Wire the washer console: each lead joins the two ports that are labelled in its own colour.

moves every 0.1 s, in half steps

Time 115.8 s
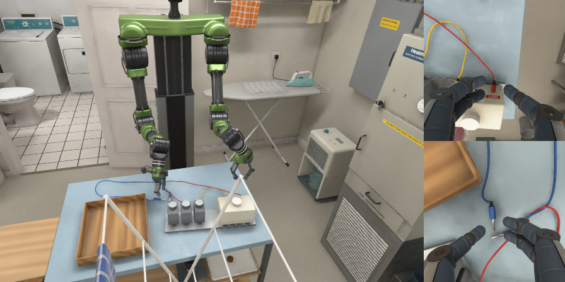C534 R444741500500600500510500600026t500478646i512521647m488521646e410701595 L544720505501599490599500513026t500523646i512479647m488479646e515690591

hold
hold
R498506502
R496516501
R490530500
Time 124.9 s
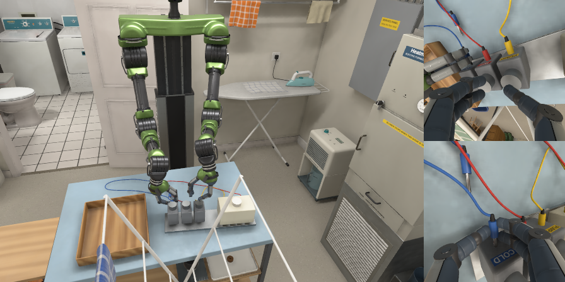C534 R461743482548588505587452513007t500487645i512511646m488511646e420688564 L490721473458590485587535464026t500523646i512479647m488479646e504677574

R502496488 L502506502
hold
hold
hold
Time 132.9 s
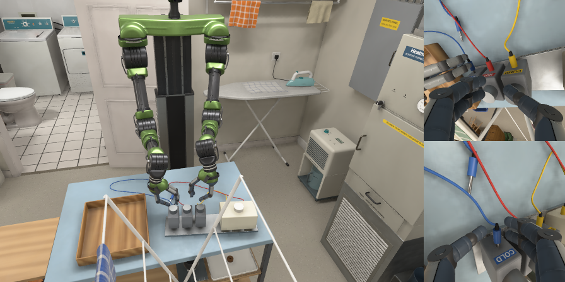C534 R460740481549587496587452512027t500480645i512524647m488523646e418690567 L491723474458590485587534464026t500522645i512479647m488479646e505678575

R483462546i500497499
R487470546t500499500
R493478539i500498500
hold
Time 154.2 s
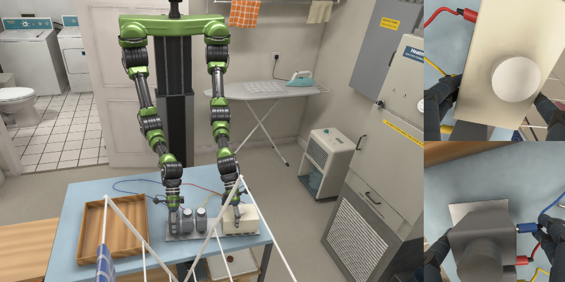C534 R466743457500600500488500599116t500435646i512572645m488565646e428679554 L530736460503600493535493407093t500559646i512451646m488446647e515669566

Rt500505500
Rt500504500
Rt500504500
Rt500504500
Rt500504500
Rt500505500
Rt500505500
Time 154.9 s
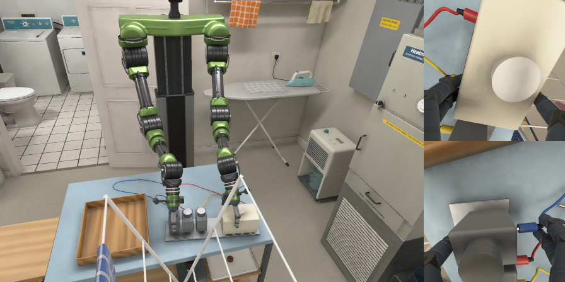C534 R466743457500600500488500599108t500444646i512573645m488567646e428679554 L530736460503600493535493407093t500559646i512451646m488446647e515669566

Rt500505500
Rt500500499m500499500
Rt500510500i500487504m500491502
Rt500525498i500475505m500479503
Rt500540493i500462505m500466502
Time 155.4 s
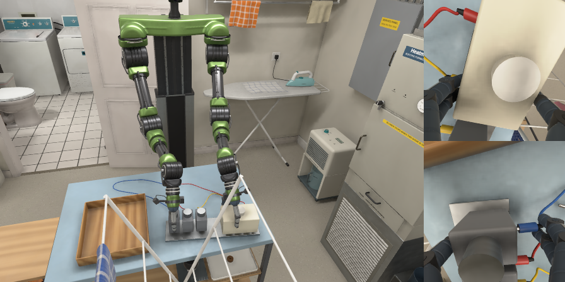C534 R466743457500600500488500599102t500449645i512571646m488564647e428679554 L530736460503600493535493407093t500559646i512451646m488446647e515669566

Rt500543491i500460504m500464501
R497500506500500500500t500542490i500460502m500469499
Rt500543489i500457501m500477497
Rt500545487i500453499m500480495
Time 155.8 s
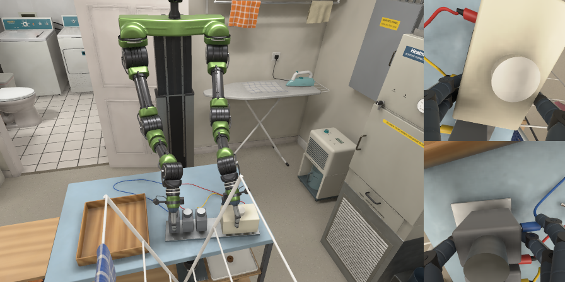C534 R467743456500600500489500599081t500454645i512569646m488536648e428679553 L530736460503600493535493407093t500559646i512451646m488445646e515669566

Rt500546486i500452498m500483495
hold
hold
Rt500547486
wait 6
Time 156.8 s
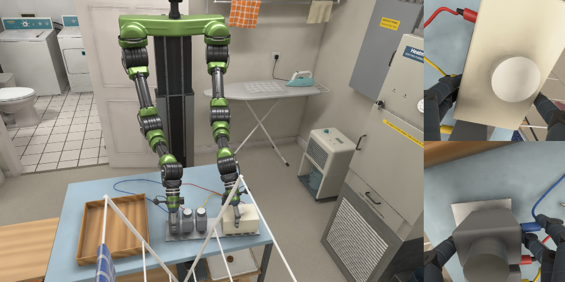C534 R467743456500600500488500599080t500454645i512568645m488535647e428679553 L530736460503600493535493407093t500559646i512451646m488445646e515669566

hold
hold
hold
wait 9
L498496510
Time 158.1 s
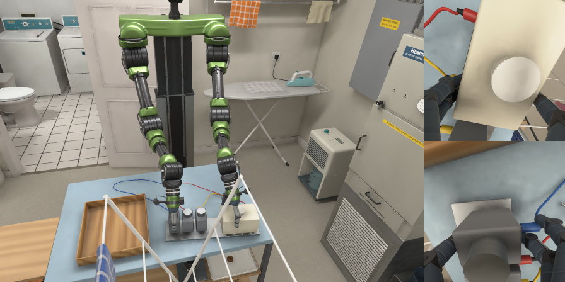C534 R467743456500600500488500599080t500454645i512567645m488535647e428679553 L530736460503600493535493407093t500559646i512451646m488445646e515669566

L497496514
R495498513 L496496520
R495498517 L495496526
R493498525500498500500 L494498533
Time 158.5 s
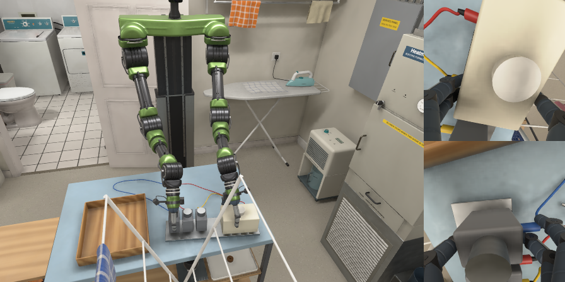C534 R467743456500600499488501599079t500455645i512567645m488535647e428679554 L530736460503600493535492407093t500560646i512453647m488447647e515671568

R492498531 L493498539
R491498537 L491498545498496500500
R491500539t500546486i500453499m500483496 L493500549t500458499i500533494m500534496
R490500541502498500500 L492500551t500456499i500531494m500533496
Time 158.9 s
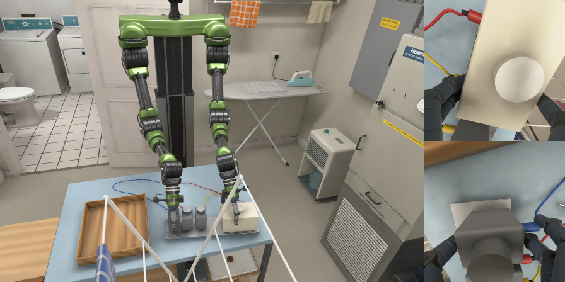C534 R466743459500600498488502599078t500455644i512567645m488535647e427683558 L529736464503600492535491407093t500563645i512455647m488450647e514676573

R490500541 L492500553
R491500539 L495500548
R493500535 L496500544498494500500
R494500531 L496500540
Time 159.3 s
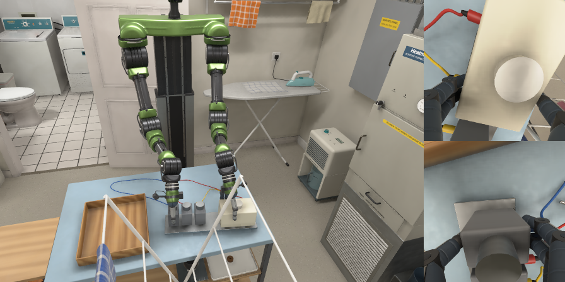C534 R465743463500600498488502599067t500461644i512549647m488541647e425686562 L528736469503600492535491407093t500562645i512455647m488449647e513681579

R494500529502496500500 L497500538
R495500528 L497500536
R495500526 L498500532
R496500522 L499500528
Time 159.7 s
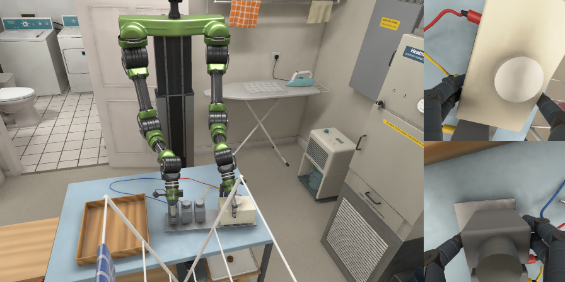C534 R465743466501600498486502599066t500461644i512549647m488541647e424688564 L527736473503600492535491407093t500562645i512455647m488449647e513684582

R496500520 L499500524
hold
hold
hold
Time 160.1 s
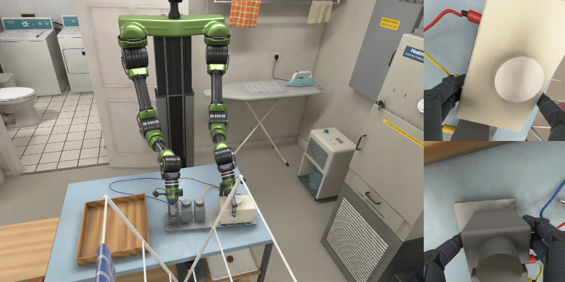C534 R464743467501600498486502599066t500462644i512549647m488541647e424688565 L527736474504600491536491407093t500563645i512455647m488449647e513685583

hold
hold
hold
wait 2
R499500506t500521496i500485500m500487499 L500500508t500478502i500516498m500517499
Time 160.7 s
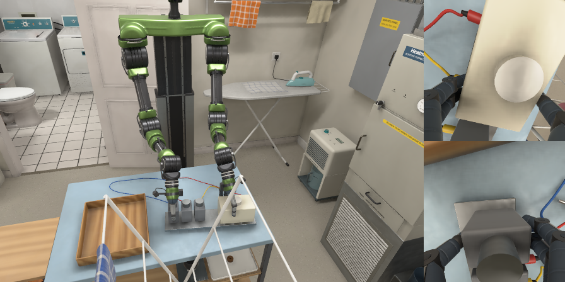C534 R464743468501600499486502599066t500462644i512549647m488542647e424688565 L527736475503600492536491407093t500563645i512455647m488449647e513685583

R499500504t500499500i500500501m500499500 L499500504t500501500i500501500m500501500
Rt500498500i500501500m500501500 L500500500t500501500i500499500m500498500
R499498504t500498500i500502500m500503500 L500498500t500501500i500497500m500497500
R499494506t500499500i500504500m500506500 L502498502498496500500t500499501i500495500m500495500
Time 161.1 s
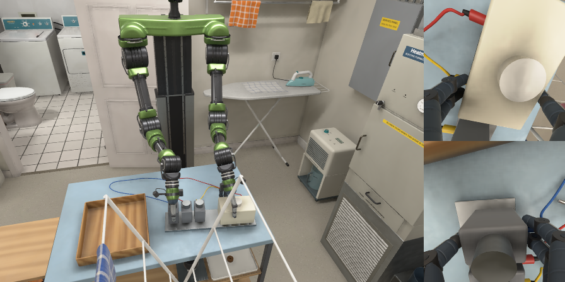C534 R465743468500600499486501599070t500457644i512550647m488541647e424688564 L527736474503600492536491407101t500568643i512454647m488447647e513684582

R499490506i500505500 Lt500503502i500487500m500490500
R499486506t500499500i500505500m500507500 L501496504t500505502i500482500m500488500
R499480506i500505500m500507500 L499494504i500484499m500490499
R499468506m500508499 L497492504
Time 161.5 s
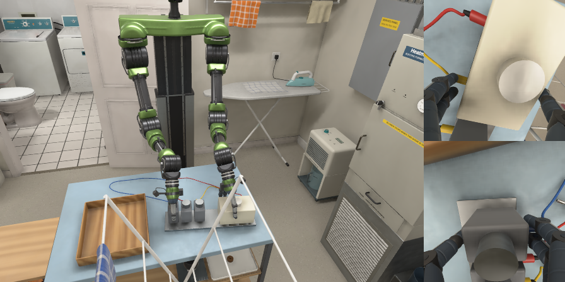C534 R464742468500600499486501599074t500457644i512552648m488543648e424688565 L527736474504600492537491408121t500574645i512436647m488436647e513684582

R499452506i500505499 L493490503t500500501
R499434504m500508498 L485486501t500497501
R499424504 L477484502500502500500t500495500
R497436506504504501500t500496500i500499499m500501499 L465486500502504500500t500494500
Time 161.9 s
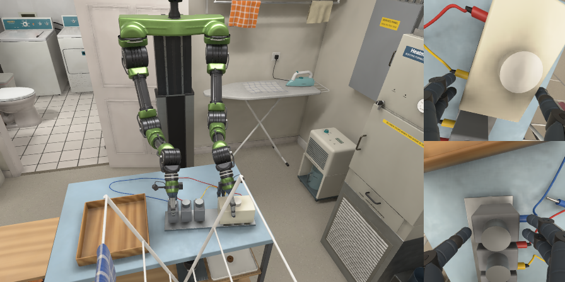C534 R464733468500600498486502599080t500457644i512557647m488551647e424688565 L525734474504600492537491408119t500570646i512434646m488434647e512684582

R499442504506508501500t500505502i500497500m500497500 L456490496502506500500
R497446507508518501500t500513501i500489500m500488500 L444494493504508503500
R495450513510528500500t500513501i500488500m500488500 L438494494504510503500
R491458525515542499500t500512500i500489500m500488500 L434496495504512503500
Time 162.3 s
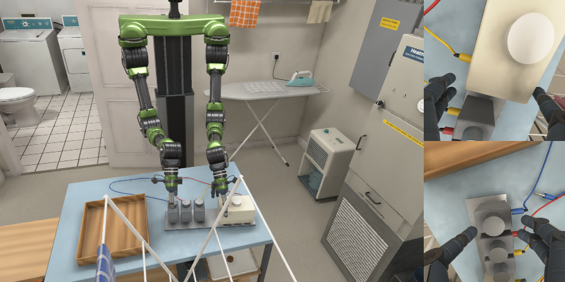C534 R464724469500600503496497600059t500467645i512546647m488540647e426686562 L516733473502600494533493406116t500567646i512434646m488434647e509683580

R490468533516554499500t500512500i500489500m500488500 L433496497504514501500
R489478537519560497500t500510500i500488500m500488500 L435500500506514501500
R489486539519564497500t500505500i500488500m500488500 L435502500506514501500t500496500i500505500m500504500
R486494540520564494500t500503500i500488500m500489500 L439504501506514501500t500489500i500511500m500511500
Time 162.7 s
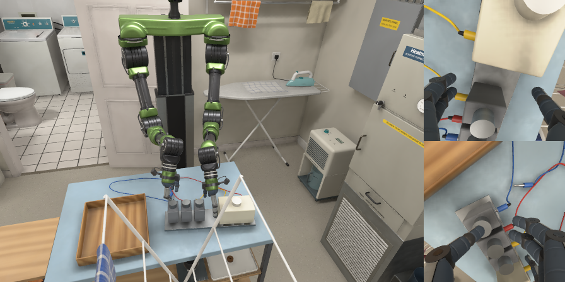C534 R462721474504599511524489596038t500476645i512535647m488529647e427685561 L507733472502600496526496404115t500567646i512435646m488435647e506681578

R486498542520564494500i500488500m500495500 L438506503506514503500t500490502i500508502m500508502
R484502540520564492500t500501500i500492500 L446510504506512503500t500499500i500502500m500502500
R485506538518564489500t500510497i500494498m500493498 L453512503504510503500t500499500i500502500m500502500
R484516532517564487500t500501500i500497500m500497500 L465516503504508501500t500483500i500515500m500514500
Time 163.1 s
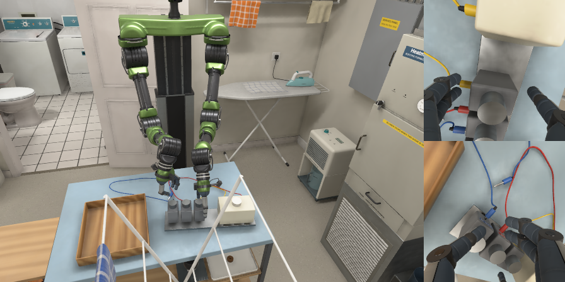C534 R460722481516597519559476577024t500481644i512524646m488521646e426685561 L497735473500600499519499402099t500559646i512443647m488443647e503680577

R485524526515564485500t500506498i500494499m500495499 L473516501t500499499i500501499m500501499
R484532519515564485500t500495502i500498501m500501501 L484514501t500500499i500501500m500501500
R485536513513564484500t500496501 L489510502t500488499i500511500m500511500
R486540512511564484500 Lt500498500i500503500m500503500
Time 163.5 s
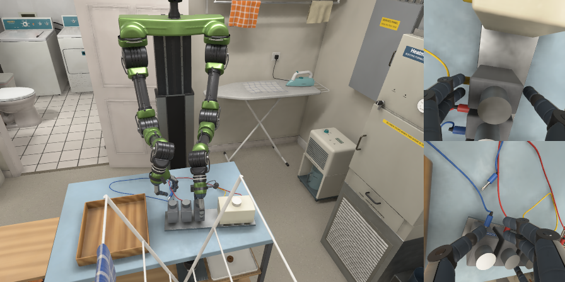C534 R458727484531593518579464550025t500479645i512521647m488520647e423686561 L494738472500600500518500402080t500549646i512452647m488452647e501679576

R488542510510564481500 Lt500496500i500504500m500503500
R490538508507560483500 Lt500496499i500504499m500503499
R493534505507552483500 L500498502t500497499i500504499m500503499
R495526503505540487500 Lt500496500i500504500m500504500
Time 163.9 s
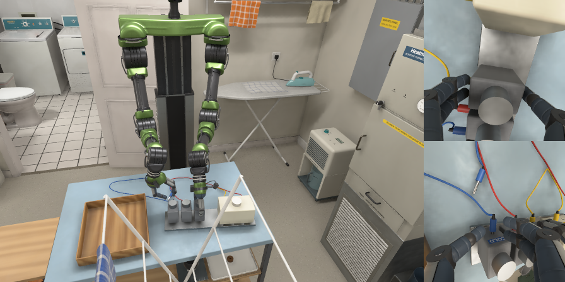C534 R457733485544589510587455520026t500478645i512522647m488521647e419689564 L494738472500600500518500402072t500545645i512456646m488455646e501679576

R498518500502528490500 Lt500499500i500505500m500505500
R500508500501516496500 Li500505500m500505500
Li500505500m500505500
R500500502 Li500505500m500501500
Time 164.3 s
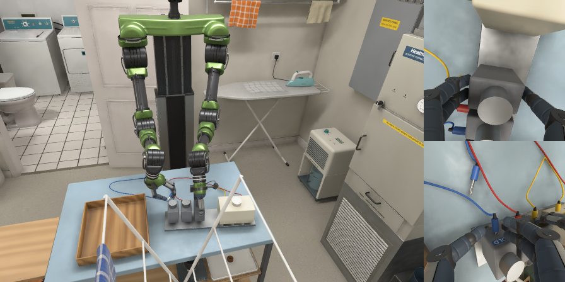C534 R457735484548588506587452512026t500478645i512522647m488521647e418689565 L494738472500600500518500402068t500545646i512460647m488459647e501679576

Lt500489499i500508499m500508499
Lt500473495i500519497m500519497
Lt500460488i500529493m500530493
Lt500460488i500530493m500531493
Lt500460487i500533491m500533492
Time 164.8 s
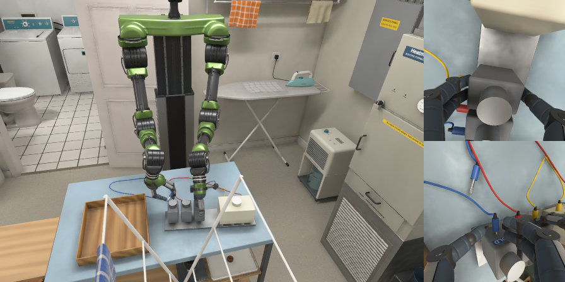C534 R457735484547588506587452512026t500478645i512522647m488521647e418689565 L494738472500600501517501402063t500541645i512461646m488460646e501678576

R503500505498502500500 Lm500534492
R507508505494504499500
R513518509490506498500
R519526510486510497500
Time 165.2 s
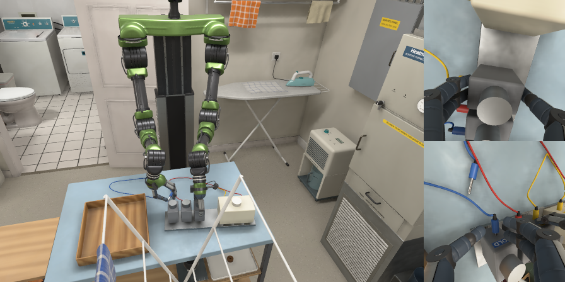C534 R458737485548588502587452511026t500478645i512522647m488521647e418690566 L494738472500600501517501402063t500541645i512461646m488460646e501678576

R520530510486510497500
R519530508
R515524505494504499500
R511518504
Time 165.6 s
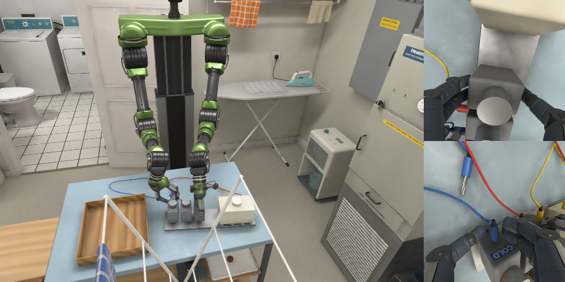C534 R461742485549587496587452510026t500478645i512522647m488521647e418692570 L494738472500600501517501402063t500541645i512461646m488460646e501678576

hold
R506504503
hold
R502500502
Rt500505500i500494500m500495500
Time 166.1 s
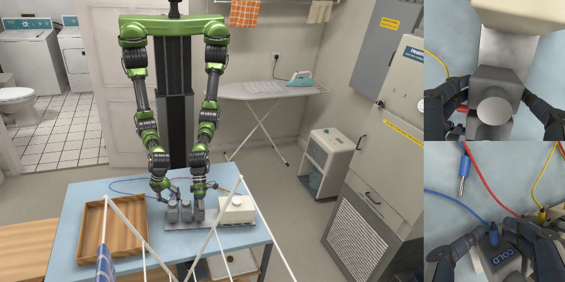C534 R461743485549587495587452510026t500478645i512522647m488521647e418692570 L494738472500600501517501402063t500541645i512462646m488460646e501678576

hold
Rt500505500m500495500
Rt500505500i500494500m500494500
Rt500505500i500494500m500495500
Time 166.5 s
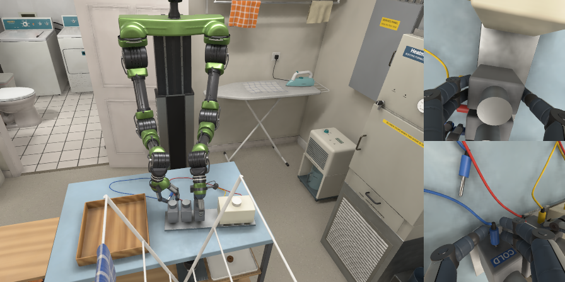C534 R461743485549587495587452510015t500483645i512516647m488515647e418692570 L494738472500600501517501402063t500541645i512462646m488460646e501678576

Rt500505500i500494500m500494500
Rt500500499i500494500m500494500
Rt500499500i500494500m500499500
Ri500494500
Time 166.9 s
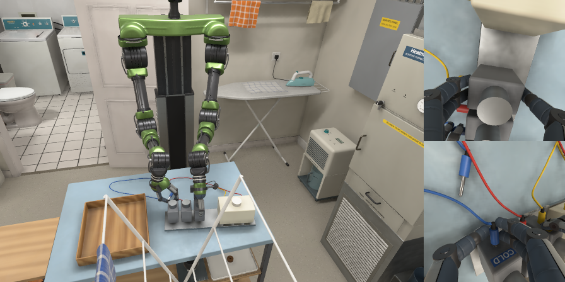C534 R461743485549587495587452510010t500484646i512509647m488512648e418692570 L494738472500600501517501402063t500541645i512462646m488460646e501678576

Rt500509497i500495497m500493497
Rt500523489i500486492m500482492
Rt500534480i500476485m500472485
Rt500535477i500473484m500470483 L501496504
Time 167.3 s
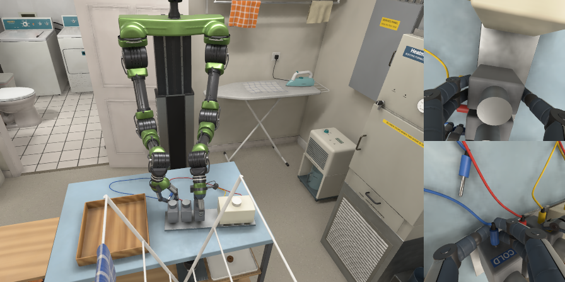C534 R461743485549587495587452510006t500486645i512508646m488512647e418692570 L494738472500600501517501402063t500541645i512461646m488460646e501678576

Rt500534478
Rt500533479 L501496506
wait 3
L500496508
hold
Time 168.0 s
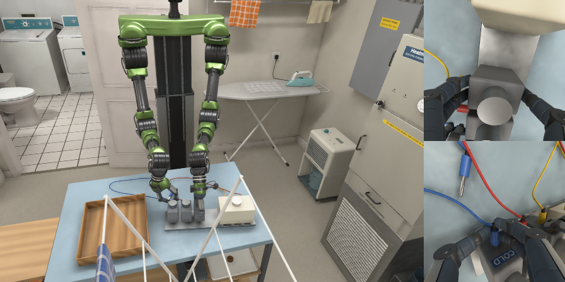C534 R461743485549587495587452510004t500488644i512507646m488511647e418692571 L494738472500600501517501402063t500541645i512462646m488460646e501679576

R500494502
R500494500 L500496510
R500494498
R501494496 L500496510
R501494494 L500496512
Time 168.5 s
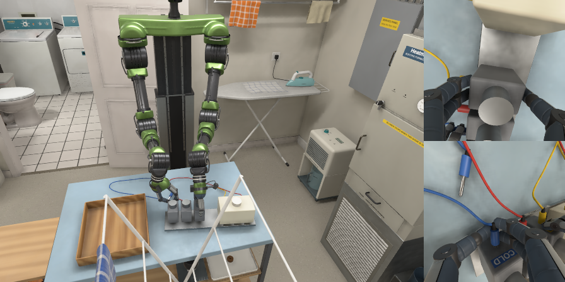C534 R461743485549587496587452510004t500488644i512507646m488511647e418692570 L494738473500600500517500402063t500543645i512463646m488462646e501679576

R501494492 Li500530492m500531492
R500494490 L500496512
R500494488 L500496512
R501494486 L499496514
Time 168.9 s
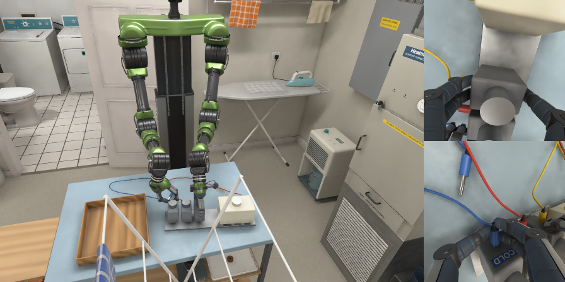C534 R461743485549587496587452510004t500488644i512507646m488512647e418692570 L494738473500600500517500402063t500544644i512465646m488463646e501679577

R501494486 L499496514t500457487i500528492m500528492
R501494486 L499496514
R501494486 L499496514
R500494488 Li500528492m500529492
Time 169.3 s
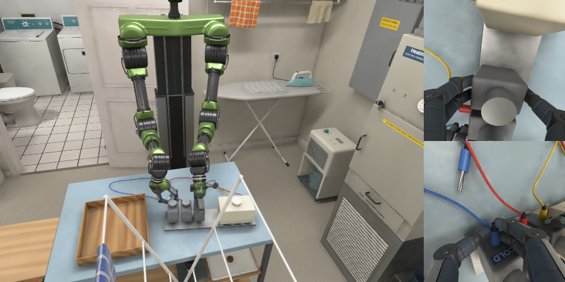C534 R462743483549587496587452510004t500488644i512507646m488512647e418691569 L494738473500600500517500402063t500545644i512466646m488464646e501680577

R500494488
R500494488
R501494486
R501492484 L500496512500500500500
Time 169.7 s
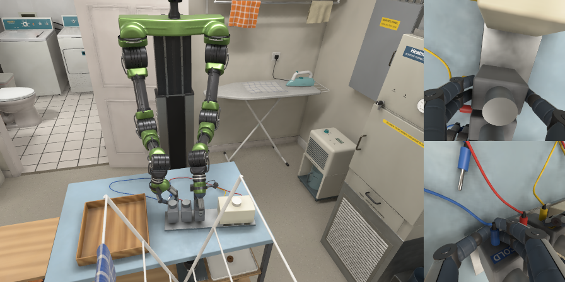C534 R462743483549587497587452510004t500488644i512507646m488512647e419691568 L494738474500600500517500401063t500546644i512467646m488465646e501680577

R501492482
hold
hold
hold
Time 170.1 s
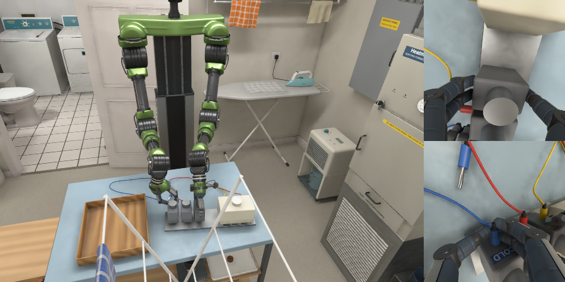C534 R462743482549587497587452510004t500488644i512507646m488512647e419690567 L494738473500600500518500402063t500547644i512467646m488466646e501680577

hold
hold
hold
hold
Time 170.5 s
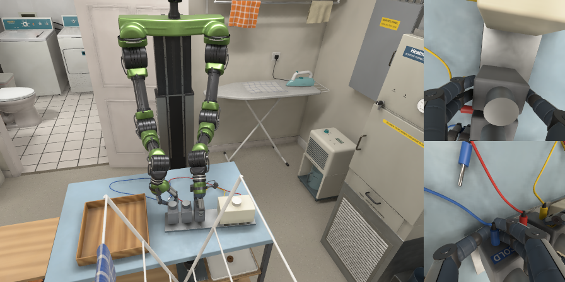C534 R462743481549587496587452510004t500488644i512507646m488512647e419690567 L494738473500600500518500402063t500547644i512467646m488466646e501680577

hold
R502492498 L500496510
R502492500 L501496504
R502492502 L502496502
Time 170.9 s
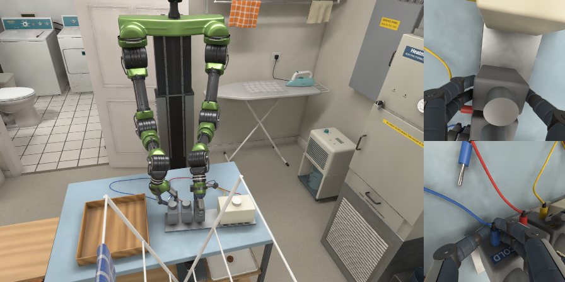C534 R462743481549587496587452510004t500488644i512507646m488512647e419690567 L494738473500600500519500402063t500547644i512467646m488466646e501680577

R502494502t500532480i500474485m500470484 L502496500t500464493i500520495m500520495
R502494502t500524487i500483490m500479489 Lt500488499i500508499m500507499
Rt500506497i500500498m500496497 L502496498t500502500i500501500m500501500
Rt500492501i500512500m500508499 L503496496t500504500i500499500m500499500
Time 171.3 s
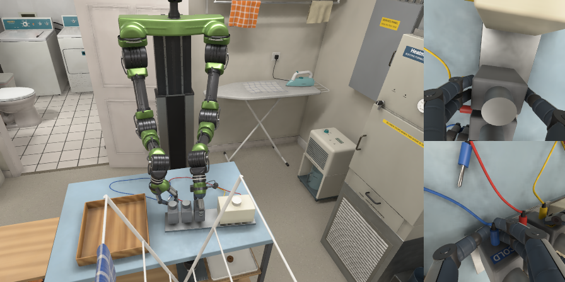C534 R461743482549587495587452510006t500487644i512508646m488512647e419691567 L494738473500600500518500402065t500547644i512465646m488463646e501679576

Rt500490502i500515501m500510500 L503496493t500505500i500499500m500499500
Rt500490501i500515501m500510500 Lt500505500i500498500m500498500
R500498502t500494501i500507501m500506501 Lt500509501i500485500m500486500
R497494504t500499500m500502500 L502494498t500505501i500484500m500485500
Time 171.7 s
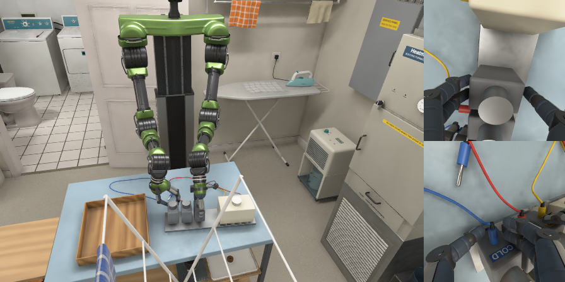C534 R462743482549587495587452510026t500477645i512521647m488521646e419690567 L494738472500600500518500402075t500552644i512460647m488459647e501678575

R493486505i500499500 L500488500t500500501i500486499
R482470507m500499500 L500476502t500496500i500496499m500496499
R468452508 L499464504i500501500m500501500
R446438504 L499454504t500498500
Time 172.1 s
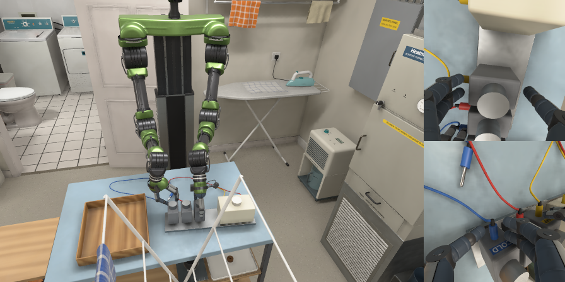C534 R460739482549587495587452510027t500477645i512522647m488521646e418691568 L494735471500600500517500402088t500553645i512447646m488447646e501678575

R425430498 L499448504t500496500i500505500m500505500
R400438491 L499444508500496500500t500488500i500512500m500512500
R381452483 L495442513500492500500t500487500i500512500m500512500
R365474480 L489442526500484500500t500488500i500512500m500512500
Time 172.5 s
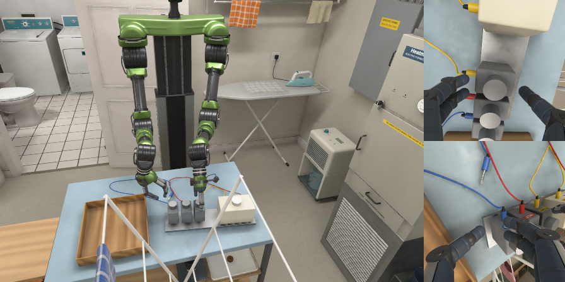C534 R445729481549587495587452510027t500477645i512521647m488521646e413692567 L494727472500600500519500402070t500544645i512457646m488457646e501678576

R359490479 L482444539500476500500t500488500i500512500m500512500
R367500481 L471452554500466500500t500488500i500512500m500512500
R381504483 L459460564500458500500t500488500i500512500m500512500
R409504489 L446474567500452500500t500489500i500512500m500512500
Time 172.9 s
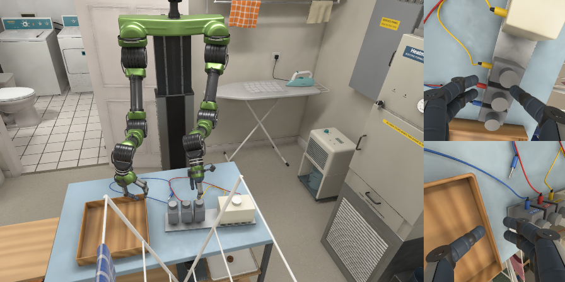C534 R424728477549587495587451510027t500477645i512521647m488521646e405691566 L490719479500600499534500406043t500530645i512470647m488470647e499682580

R436502492 L439486566502450500500t500496499i500503499m500503499
R464500497 L433504561502448500500t500484495i500512497m500512497
L433520554502448500500t500499500i500501500m500501500
L433536550500448500500t500487496i500511498m500511498
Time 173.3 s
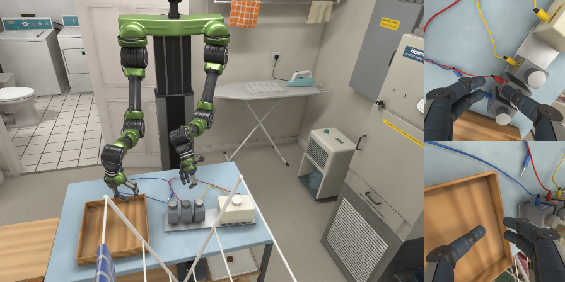C534 R415729476549587495587451510027t500477645i512521647m488521646e402691565 L479719489500600500559500420021t500518643i512480645m488480645e493684584

R502498502 L436548549500450500500t500504503i500499502m500499502
L438558547500450500500t500493498i500506499m500506499
L440560546500450500500t500507503i500497502m500497502
L440562546500450500500i500498501m500498501
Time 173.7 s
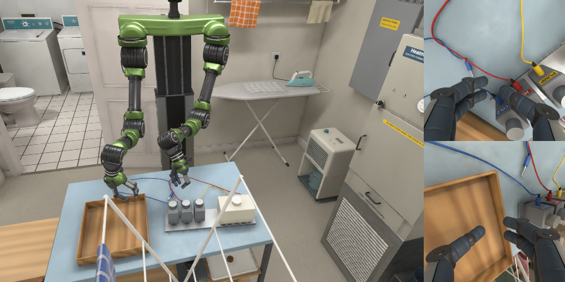C534 R415729476549587495587452510027t500477645i512521647m488521646e403691565 L469727496500600500580500439016t500516643i512482646m488482646e488684587

L441560544500450500500t500506502
L445556542500454500500
L452550538500458500500
L464538530500468500500
